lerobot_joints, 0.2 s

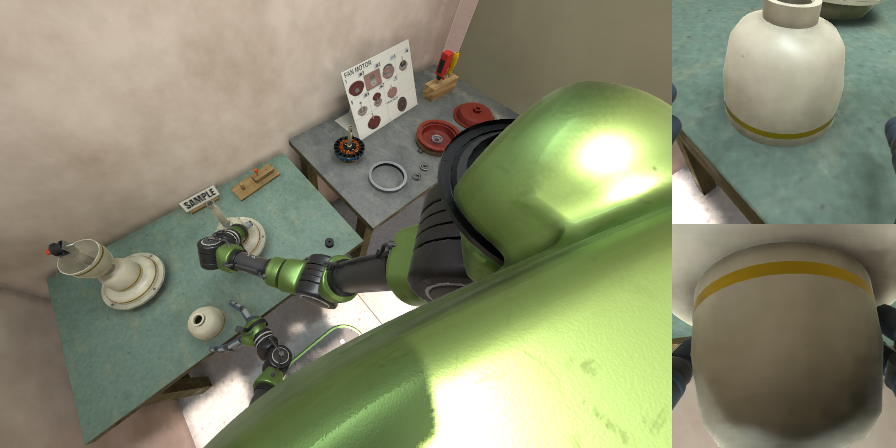R joints -33 24 57 -54 -81 -34, 654 -3 111, 62 2 -78, -2 100 0, 99, tips 0 -58 146, 12 59 147, -12 57 147. L joints -49 -18 73 -105 -51 -133, 401 180 46, 72 64 -28, 67 -74 1, 126, tips 0 73 146, 12 -72 147, -12 -72 147. Torso joints 703. Base. Camera 84 -39 951, 38 -30 -87, -61 -79 0
{"right_j1.pos": -33.3, "right_j2.pos": 23.7, "right_j3.pos": 57.3, "right_j4.pos": -53.7, "right_j5.pos": -80.9, "right_j6.pos": -34.5, "right_grip.pos": 78, "right_thumb_x.pos": 0.0, "right_thumb_y.pos": -57.5, "right_thumb_z.pos": 145.6, "right_index_x.pos": 11.5, "right_index_y.pos": 59.4, "right_index_z.pos": 147.0, "right_middle_x.pos": -11.5, "right_middle_y.pos": 57.0, "right_middle_z.pos": 147.1, "left_j1.pos": -49.3, "left_j2.pos": -18.5, "left_j3.pos": 72.9, "left_j4.pos": -104.6, "left_j5.pos": -50.8, "left_j6.pos": -132.8, "left_grip.pos": 100, "left_thumb_x.pos": 0.0, "left_thumb_y.pos": 73.4, "left_thumb_z.pos": 145.7, "left_index_x.pos": 11.5, "left_index_y.pos": -71.8, "left_index_z.pos": 146.8, "left_middle_x.pos": -11.5, "left_middle_y.pos": -72.1, "left_middle_z.pos": 146.5, "t1.pos": 703.3, "forward.pos": 0.0, "left.pos": 0.0, "turn_left.pos": 0.0}

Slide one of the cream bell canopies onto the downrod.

{"right_j1.pos": -33.3, "right_j2.pos": 23.8, "right_j3.pos": 57.1, "right_j4.pos": -53.7, "right_j5.pos": -80.9, "right_j6.pos": -34.5, "right_grip.pos": 67, "right_thumb_x.pos": 0.0, "right_thumb_y.pos": -57.1, "right_thumb_z.pos": 145.6, "right_index_x.pos": 11.5, "right_index_y.pos": 58.9, "right_index_z.pos": 147.0, "right_middle_x.pos": -11.5, "right_middle_y.pos": 56.5, "right_middle_z.pos": 147.1, "left_j1.pos": -42.9, "left_j2.pos": -17.3, "left_j3.pos": 70.5, "left_j4.pos": -110.1, "left_j5.pos": -46.6, "left_j6.pos": -130.3, "left_grip.pos": 100, "left_thumb_x.pos": 0.0, "left_thumb_y.pos": 73.3, "left_thumb_z.pos": 145.7, "left_index_x.pos": 11.5, "left_index_y.pos": -71.7, "left_index_z.pos": 146.9, "left_middle_x.pos": -11.5, "left_middle_y.pos": -71.6, "left_middle_z.pos": 147.1, "t1.pos": 703.1, "forward.pos": -0.1, "left.pos": 0.0, "turn_left.pos": 0.0}
